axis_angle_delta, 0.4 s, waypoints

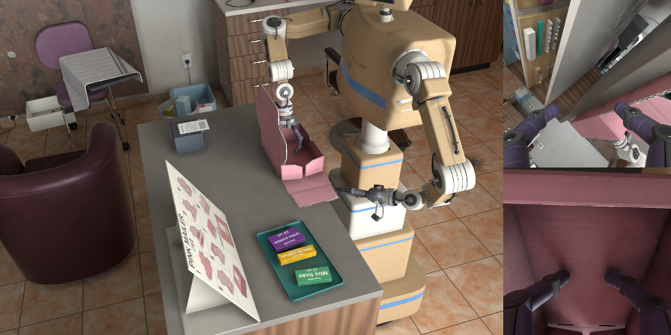R 343 -10 899, -1 24 -97, -100 -2 0, 41, tips 0 -29 146, 0 29 146. L 208 212 844, 71 -68 -21, 61 43 67, 66, tips 0 41 146, 0 -41 147. Base. Camera 779 1359 1924, -17 -78 -61, -97 25 -5

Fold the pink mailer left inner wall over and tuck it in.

right position: -0.1 -0.1 -1.1; rotation: -0.97 -0.22 -0.06 0.2; gripper: 5.5; thumb: 0.0 -0.6 0.2; index: 0.0 0.8 0.3
left position: 1.2 0.7 -1.2; rotation: -0.50 0.19 0.84 12.0; thumb: 0.0 0.0 0.0; index: 0.0 0.0 0.0
base: 0.0 0.0 0.0
